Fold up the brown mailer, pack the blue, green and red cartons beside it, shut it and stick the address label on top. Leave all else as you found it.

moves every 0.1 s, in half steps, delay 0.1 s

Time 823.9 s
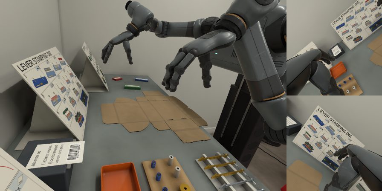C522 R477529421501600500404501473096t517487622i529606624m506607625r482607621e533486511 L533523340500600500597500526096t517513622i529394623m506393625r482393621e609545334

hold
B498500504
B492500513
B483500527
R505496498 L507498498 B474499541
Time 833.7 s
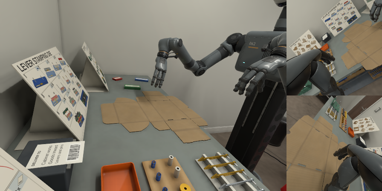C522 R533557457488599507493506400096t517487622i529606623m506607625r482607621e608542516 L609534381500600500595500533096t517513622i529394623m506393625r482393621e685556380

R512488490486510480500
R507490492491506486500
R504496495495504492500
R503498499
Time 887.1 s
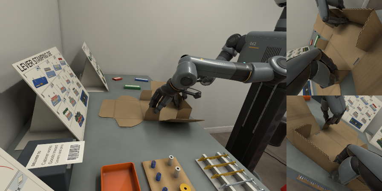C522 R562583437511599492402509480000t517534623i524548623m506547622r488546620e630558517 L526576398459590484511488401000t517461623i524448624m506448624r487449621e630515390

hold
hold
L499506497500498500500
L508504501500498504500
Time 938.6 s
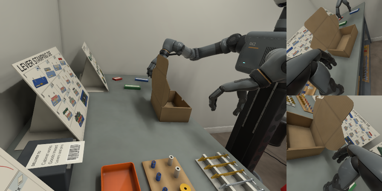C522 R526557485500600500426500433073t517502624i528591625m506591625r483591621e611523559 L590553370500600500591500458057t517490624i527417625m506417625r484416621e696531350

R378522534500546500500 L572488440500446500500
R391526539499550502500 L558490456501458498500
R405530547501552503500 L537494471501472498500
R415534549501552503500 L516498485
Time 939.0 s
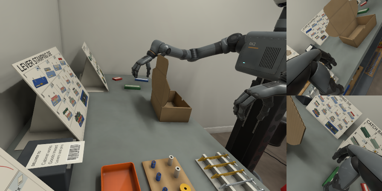C522 R503563493501600499407501464073t517502624i528591625m506591625r483591621e603524547 L602551360499600500599501489057t517490624i527417625m506417625r484416621e711531351

R428532543501548503500
R455522528501532503500
R480510512501514503500 L500500500
R495502502501504503500
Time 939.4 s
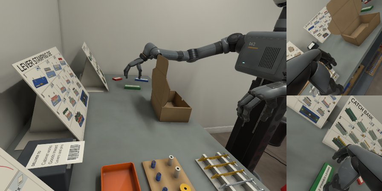C522 R492567500500600499401500488073t517502624i528591625m506591625r483591621e599524540 L603551359500600500599500490057t517490624i527417625m506417625r484416621e712531351

hold
hold
hold
hold
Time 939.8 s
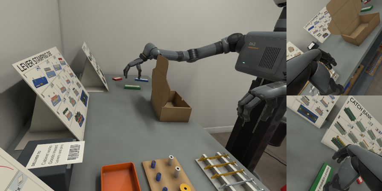C522 R492567500499600500401499489073t517502624i528591625m506591625r483591621e599524539 L603551359500600500599500489057t517490624i527417625m506417625r484416621e712531351

L500500500500498500500
R504498501
R506498502
R506498502
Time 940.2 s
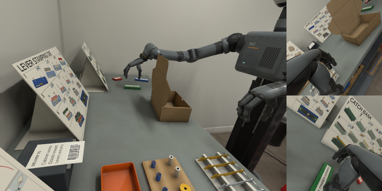C522 R493567500499600500401499489073t517502624i528591625m506591625r483591621e599524540 L603551359500600500600500490057t517490624i527417625m506417625r484416621e712531351

R502498501
R500498500
hold
hold
Rt500498500i500503499m500501500
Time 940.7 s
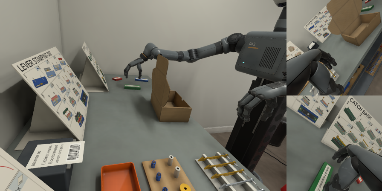C522 R493567500499600500401499489073t517502624i528591625m506591625r483591621e600524540 L603551359500600500600500490057t517490624i527417625m506417625r484416621e712531351

Rt500488499i501514496m500508498r500504500
Rt500476494i503526489m500522493r499514497
Rt500467485i503527487m500532487r497527491
Rt500473483i503524486m500530485r497528488
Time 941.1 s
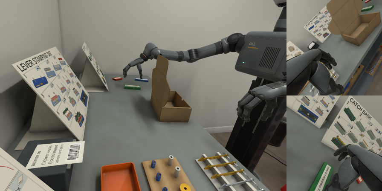C522 R493567500499600500401499489096t517479618i530615616m506612619r482606618e600524540 L603551359500600500600500490057t517490624i527417625m506417625r484416621e712531351

Rt500484488i502515490r498524487
hold
Rm500503498r499507495
Rt498481489
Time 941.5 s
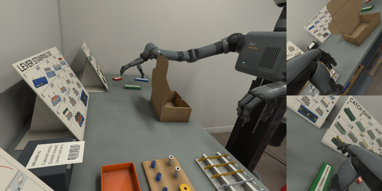C522 R493567500499600500401499489096t517470614i532630606m506631608r480630605e600524540 L603551359500600500600500490057t517490624i527417625m506417625r484416621e712531351

hold
Rr500501499
Rt500504502i500498502m500497502r500498502
R500506500i499495505m500495505r501495504
R500516500t500505504
R500536500t500504505i499495504m500495504r501495504
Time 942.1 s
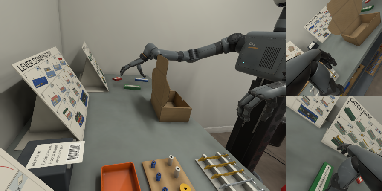C522 R493569500500600500401499489096t517467609i531626610m506627612r480626608e600524540 L603551359500600500600500490057t517490624i527417625m506417625r484416621e712531351

R500552500t500504505i499494504m500494504r500496504
R500558500t500503504i500499501m500499500r500496504
R500552500t500505502i500497501m500498500
R500532500t500499499i500499500m500499501r500498501
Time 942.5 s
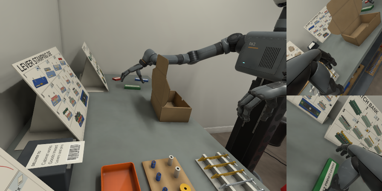C522 R493580500500600500401500489096t517472615i531622613m506623613r480622612e601528537 L603551359500600500600500490057t517490624i527417625m506417625r484416621e712531351

R502512501t500501501i500499501m500499501
Rt500508504i500496502m500498501
Rt499516508i500492504m500496501
Rt500497498i500501500m500499501
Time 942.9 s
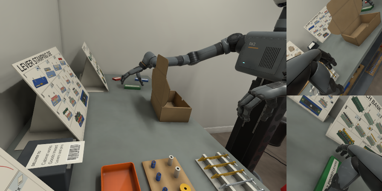C522 R493581500499600500401499489096t517479618i530617615m506621615r481621612e601528537 L603551359500600500600500490057t517490624i527417625m506417625r484416621e712531351

Rt500496498i501503499m500501500
R500502500500502500500t500490495m500501501r500499501
R499506502500504500500t500500499i500499501m500499501r500497502
R499510502500504500500t500506503i500496502m500497501
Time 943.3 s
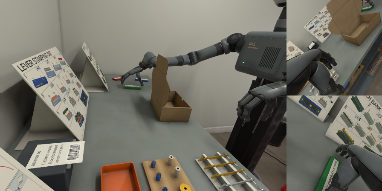C522 R493582500499600500401499490096t516474616i531620614m506621616r481620613e601529537 L603551359500600500600500490057t517490624i527417625m506417625r484416621e712531351

R499510502500506500500t500499499i500500501m500499501
R499512502500506500500t500501501i500501500r500499501
R499512502t500510504i500496502m500498501
R499512502500502500500t501500500i500499501m500499500
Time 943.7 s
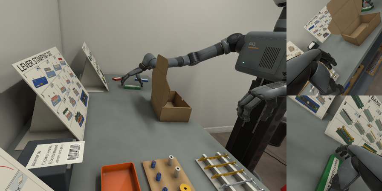C522 R493584501500600500400500493096t517478618i530618616m506619617r481618615e601529536 L603551359500600500600500490057t517490624i527417625m506417625r484416621e712531351

R500510500t500506502i500495502m500498500
R500510500t500511503i500493503m500496501
R500510500t500496497i500501500m500501500
R500512500t500495498i500502499r500496502
